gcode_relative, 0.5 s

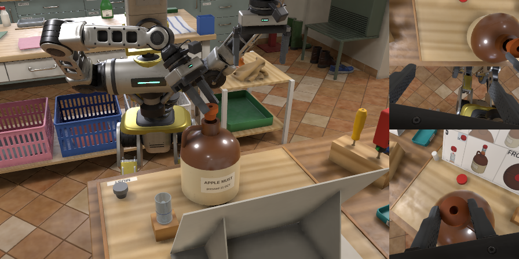R 429 172 280, 38 55 -74, 83 -56 1, 41. L 376 308 377, 0 0 -100, 0 -100 0, 110. Base. Camera 1262 85 700, -86 5 -51, 7 100 -2

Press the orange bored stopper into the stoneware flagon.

T1 G91 G1 X0.2 Y0.4 Z-5.5 A0.0 B0.0 C0.0 S30.2
